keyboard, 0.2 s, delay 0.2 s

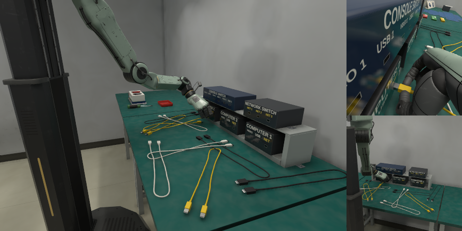R 206 369 1114, 43 89 12, 31 -3 -95, 1, tips 21 41 129, 24 69 131, 8 55 75, -14 52 67. Base. Camera 1211, -1 30 95, 100 2 0

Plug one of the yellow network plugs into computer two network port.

> x1 thumb 1 4 -1 index 1 -4 -2
